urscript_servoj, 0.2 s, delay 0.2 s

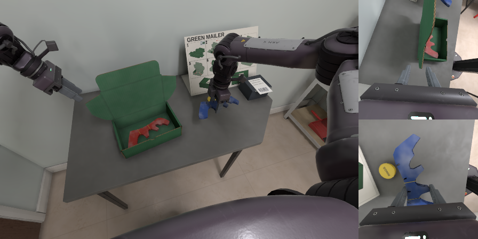R joints 100 44 -120 76 -69 12 35, 556 -331 95, 0 0 -100, -100 6 0, 58. L joints 114 29 -131 60 -54 56 -127, 636 201 244, -2 -46 -89, -98 -16 10, 40. Torso joints 746. Base. Head -17 53. Camera 128 -23 649, 58 -18 -80, -30 -96 0
servoj([1.7377, 0.7754, -2.0919, 1.3227, -1.2026, 0.2117, 0.6125]) # right
rq_move(121) # right
servoj([1.9845, 0.5002, -2.2928, 1.0448, -0.9386, 0.9690, -2.2120]) # left
rq_move(162) # left
set_torso([0.746])
set_base([0.000, 0.000, 0.0000])
set_head([-0.3010, 0.9198])

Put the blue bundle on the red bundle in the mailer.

servoj([1.7543, 0.5605, -2.0134, 1.3882, -1.2581, 0.2144, 0.8026]) # right
rq_move(152) # right
servoj([1.9850, 0.5026, -2.2916, 1.0483, -0.9385, 0.9664, -2.2116]) # left
set_base([0.000, 0.000, -0.0005])
